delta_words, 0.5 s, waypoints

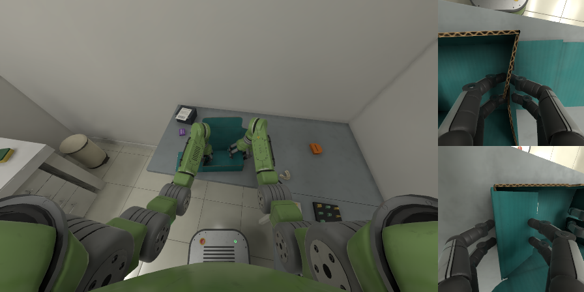R 111 734 443, -26 97 -1, -97 -26 -2, 55, tips 18 -35 146, 18 37 147, -18 40 146, -18 -35 146. L -85 767 440, 0 100 0, -100 0 3, 0, tips 18 0 143, 18 -14 146, -18 -7 140, -18 7 140. Base. Head 0 55. Camera 795, 0 82 57, 100 0 0

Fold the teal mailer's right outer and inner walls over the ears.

R right 4 down 7 tipright 5 close 25t500507499i500489499m500494500r500509499 L down 1 tipaway 0t500489493i500513495m500514493r500486494 B500500500
